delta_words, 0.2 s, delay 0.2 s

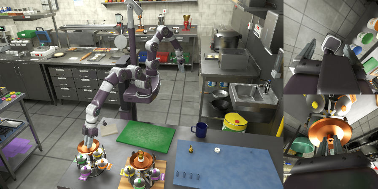R -364 839 893, -25 94 -25, 71 0 -70, 21. L 362 806 1866, 16 98 -14, 10 -16 -98, 94. Base. Camera 1041, -2 50 87, 100 5 0

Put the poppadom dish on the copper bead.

R down 2 away 1 close 21 L right 0 B500500500
